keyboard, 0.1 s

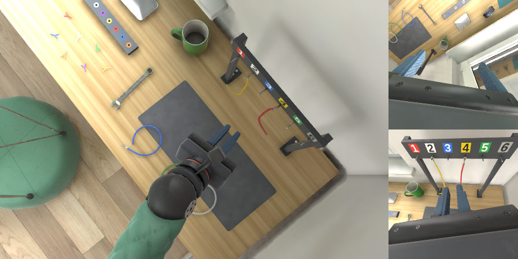R 79 843 84, 56 56 61, 78 -11 -61, 15. L -124 611 471, 0 100 0, 11 0 99, 110. Camera 1200, 0 99 11, 100 0 0

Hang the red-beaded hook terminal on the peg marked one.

R> d17 f9 w6 i2 e3 j1
